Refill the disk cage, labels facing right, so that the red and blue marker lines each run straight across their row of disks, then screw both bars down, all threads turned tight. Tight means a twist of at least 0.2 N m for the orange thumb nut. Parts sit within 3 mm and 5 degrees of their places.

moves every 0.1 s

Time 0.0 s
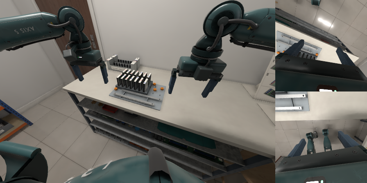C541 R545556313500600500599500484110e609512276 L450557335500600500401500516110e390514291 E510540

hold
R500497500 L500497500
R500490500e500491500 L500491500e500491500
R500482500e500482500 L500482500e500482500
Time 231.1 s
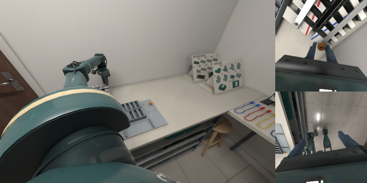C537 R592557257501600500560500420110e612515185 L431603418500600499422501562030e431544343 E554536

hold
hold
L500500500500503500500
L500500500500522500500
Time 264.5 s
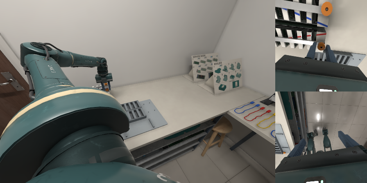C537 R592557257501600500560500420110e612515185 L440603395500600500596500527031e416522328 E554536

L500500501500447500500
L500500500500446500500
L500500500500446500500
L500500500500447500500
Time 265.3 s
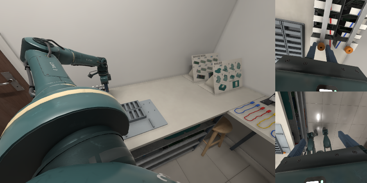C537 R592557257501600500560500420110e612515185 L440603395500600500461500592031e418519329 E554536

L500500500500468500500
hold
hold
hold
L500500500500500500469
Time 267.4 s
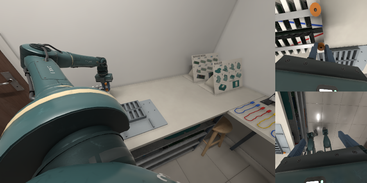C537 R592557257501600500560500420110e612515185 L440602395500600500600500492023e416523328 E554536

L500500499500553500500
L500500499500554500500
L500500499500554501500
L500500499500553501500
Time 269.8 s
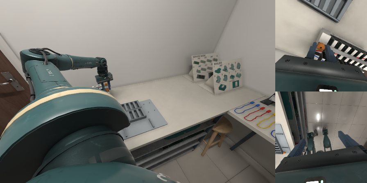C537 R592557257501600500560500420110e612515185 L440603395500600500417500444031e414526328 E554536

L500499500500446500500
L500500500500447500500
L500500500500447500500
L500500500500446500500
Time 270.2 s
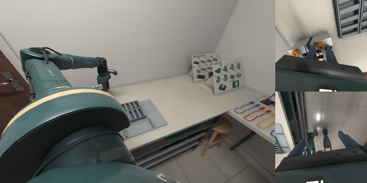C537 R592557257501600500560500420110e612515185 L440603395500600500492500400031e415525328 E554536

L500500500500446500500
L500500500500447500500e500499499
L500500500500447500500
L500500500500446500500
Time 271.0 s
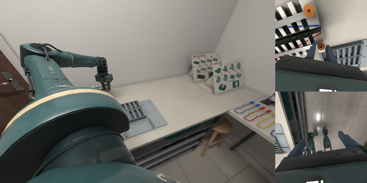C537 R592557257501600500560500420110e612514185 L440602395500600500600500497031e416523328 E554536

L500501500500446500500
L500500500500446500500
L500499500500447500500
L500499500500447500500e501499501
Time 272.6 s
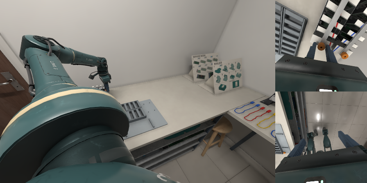C537 R592557257501600500560500420110e612515185 L440603395500600500444500583030e419517329 E554536

hold
hold
L500500500500512500500
L500500500500533500500e496507499
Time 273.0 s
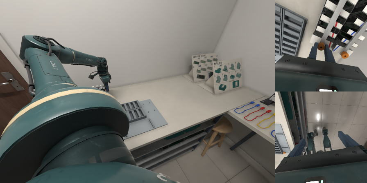C537 R592557257501600500560500420110e612515185 L440603395500600500450500587023e419517329 E554536

L500500500499548500500
L500500500500553500500
L500500499500554500500
L500500499500554500500
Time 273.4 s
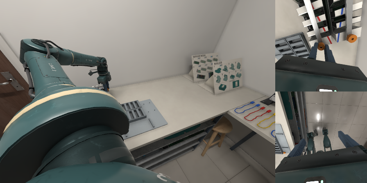C537 R592557257501600500560500420110e612514185 L440602395500600500523500597023e417520328 E554536

L500500499500554500500
L500500500500554500500
L500500500500554500500
L500500499500554501500
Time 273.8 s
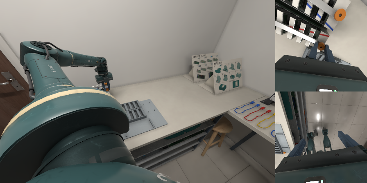C537 R592557257501600500560500420110e612514185 L440602395501600500586500550023e417521328 E554536

L500500499500554501500e497505499
L500500499500554500500
L500500499500554500500
L500500499500554501500
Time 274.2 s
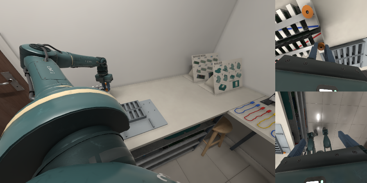C537 R592557257501600500560500420110e612515185 L440602395501600500596499473023e415523328 E554536

L500500499500554501500
L500500499500554501500
L500500499500554501500e498505500
L500500499500554500500
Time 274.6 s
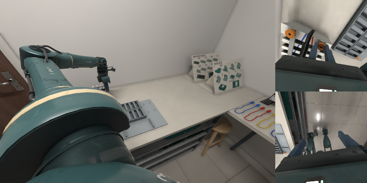C537 R592557257501600500560500420110e612514185 L440602395500600500556500417023e415524327 E554536

L500500499500554500500
L500500499500553500500
L500500499500554500500
L500500499500554501500
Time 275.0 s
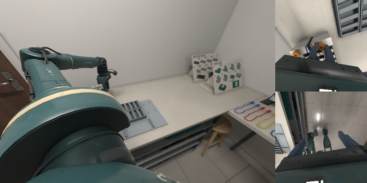C537 R592557257501600500560500420110e612515185 L440603395501600500469500405023e414525327 E554536

L500500499500554501500e498505499
L500500499500554500500
L500500499500554500500
L500500499500554500500
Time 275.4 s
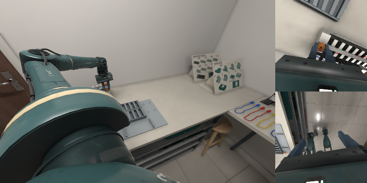C537 R592557257501600500560500420110e612515185 L440602395500600500410500457023e414527327 E554536

L500500499500542500500
L500500499500521500500
L500500499500505500510
L500500499500500500508
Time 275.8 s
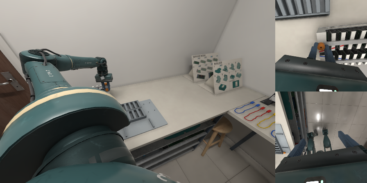C537 R592557257501600500560500420110e612515185 L440603395500600500400500494029e414527327 E554536

hold
hold
L500500500500488500500
L500500500500466500500
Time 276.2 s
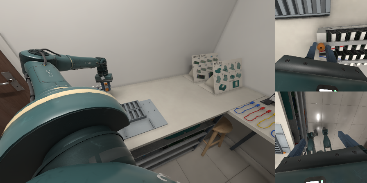C537 R592557257501600500560500420110e612515185 L440603395500600500401500488031e414527327 E554536

L500500500500451500500
L500500500500447500500e500501501
L500500501500447500500
L500500501500447500500
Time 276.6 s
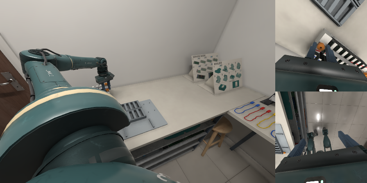C537 R592557257501600500560500420110e612515185 L440603395500600500437500423031e414527327 E554536

L500500500500446500500
L500500500500446500500
L500500500500446500500
L500500500500446500500
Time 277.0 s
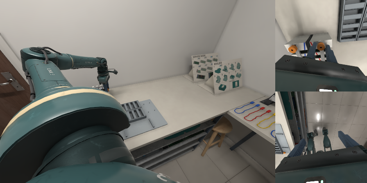C537 R592557257501600500560500420110e612515185 L440603395500600500513500401031e415525328 E554536

L500499500500447500500e500499499
L500499500500446500500
L500500500501447500500
L500500500501447500500
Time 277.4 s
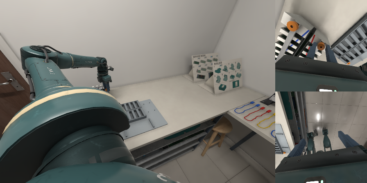C537 R592557257501600500560500420110e612515185 L440603395500600500580500440031e415524328 E554536

L500500500500446500500
L500500500500447500500e500499499
L500500500500447500500
L500500500500446499500
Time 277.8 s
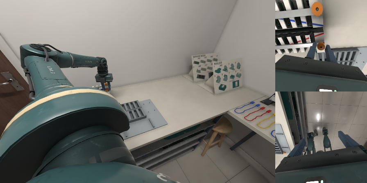C537 R592557257501600500560500420110e612515185 L440602395500600500600500506031e416523328 E554536

L500500500500446500500
L500500500500447500500
L500500500500447500500
L500500500500447500500e501498500
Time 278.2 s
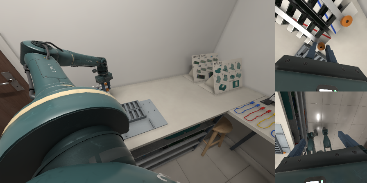C537 R592557257501600500560500420110e612515185 L440603395500600500557500582031e417520328 E554536

L500500500500446500500
L500500500500446500500
L500499500500446500500
L500500500500446500500
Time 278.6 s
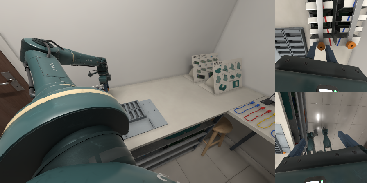C537 R592557257501600500560500420110e612515185 L440602395500600500479500598031e418519329 E554536

L501500500500459500500e501498500
L500500500500479500500
hold
hold
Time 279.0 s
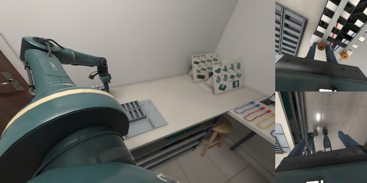C537 R592557257501600500560500420110e612515185 L440603395500600500444500583031e418518329 E554536

hold
L500501501
L500502501500500500469
hold
hold
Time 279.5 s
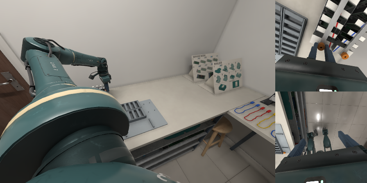C537 R592557257501600500560500420110e612515185 L440603395500600499444501583024e419519329 E554536

hold
L500500500500504500500
L500500500500523500500
L499500500500543500500
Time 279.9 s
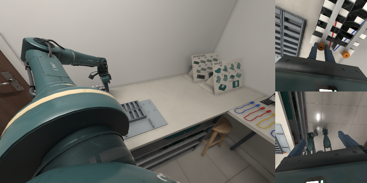C537 R592557257501600500560500420110e612515185 L440603395500600499450501587023e418519329 E554536

L499500500500552500500
L499500500500553500500
L499500500500554500500
L499500500500554500500
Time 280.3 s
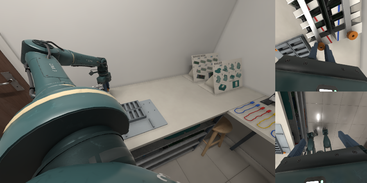C537 R592557257500600500560500420110e612515185 L440603395500600500533500594023e417520329 E554536

L499500500500554500500e496506498
L499500500500554500500
L499500500500553500500
L499500500500554500500
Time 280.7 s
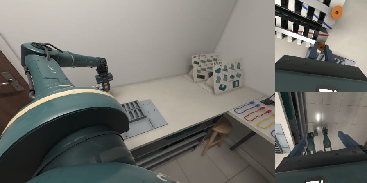C537 R592557257500600500560500420110e612515185 L440603395500600500591500541023e416522328 E554536

L499500500500554500500
L499500500500553500500
L499500500500554500500
L499500500500553500500e497506499
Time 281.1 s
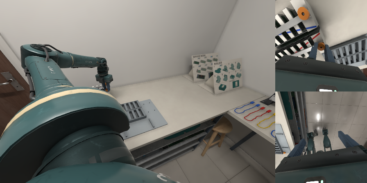C537 R592557257501600500560500420110e612515185 L440603395500600500593500462023e416523328 E554536

L500500500500554500500
L500500500500555500500
L500500500500554500500
L500500500500554500500
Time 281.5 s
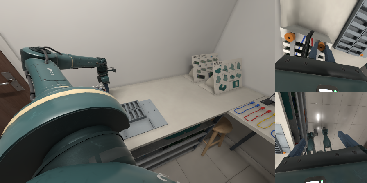C537 R592557257501600500560500420110e612515185 L440603395500600500537500407023e415525328 E554536

L500500500500554500500
L500500500500554500500
L500500500500553500500
L500500499500553500500e498504499
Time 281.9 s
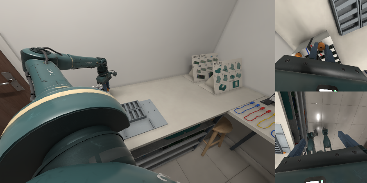C537 R592557257501600500560500420110e612515185 L440603395500600500468500405023e415526328 E554536

L500500499500554500500
L500500499500554500500
L500500499500553500500
L499500499500550500500
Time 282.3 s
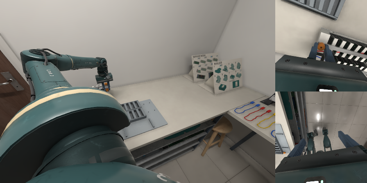C537 R592557257501600500560500420110e612515185 L440603395500600500406500466023e414527327 E554536

L499500499500532500500
L499500499500512500510
L499500499500502500508
hold
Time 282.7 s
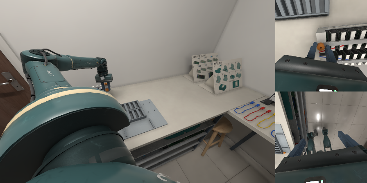C537 R592557257501600500560500420110e612515185 L440603395500600500400500495031e414527327 E554536

hold
L501500500500496500500
L501500500500477500500e500502501
L500500500500457500500
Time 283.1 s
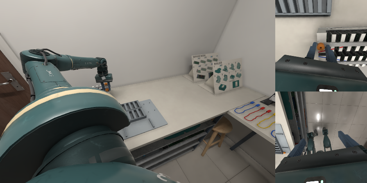C537 R592557257501600500560500420110e612515185 L440603395500600500402500480031e414527327 E554536

L500500501500449500500
L500500501500447500500
L500500500500446500500
L500500500501446500500e499500499
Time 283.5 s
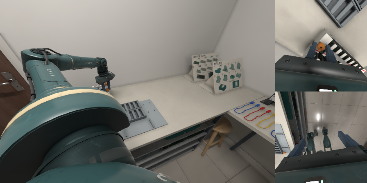C537 R592557257501600500560500420110e612515185 L440603395500600499445499417031e415526328 E554536

L500500500501446500500
L500500500500447500500
L500500500500446500500
L501500500500446499500
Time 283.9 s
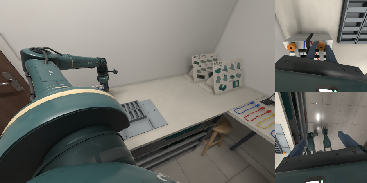C537 R592557257501600500560500420110e612515185 L440603395500600500512500401031e415525328 E554536

L500500500500446500500
L500499500500447500500
L500499500500446500500e500498499
L500500500500446500500
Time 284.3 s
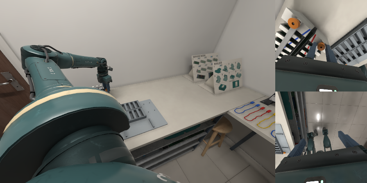C537 R592557257501600500560500420110e612515185 L440603395500600500586500448031e415524328 E554536

L500500500500446500500
L500500500500446500500
L500500500500446500500
L500500500500446500500e500500500
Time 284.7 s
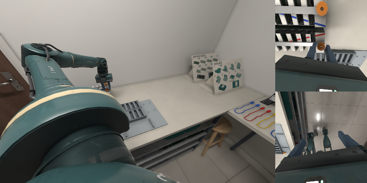C537 R592557257501600500560500420110e612515185 L440603395500600499596500526031e416522328 E554536

L500500500500447500500
L500500500500447500500
L500500500500446500500
L500500500500446500500
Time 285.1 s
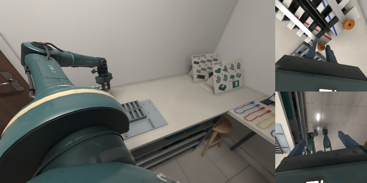C537 R592557257501600500560500420110e612515185 L440603395500600500557500582031e417521328 E554536

L500500500500446500500
L500500500500446500500
L500499500500446500500e502497501
L500499500500450500500
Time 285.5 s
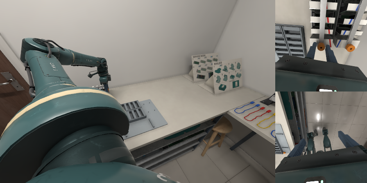C537 R592557257501600500560500420110e612515185 L440603395500600500471500596031e418519329 E554536

L500500500500468500500
hold
hold
L500500500500500500500
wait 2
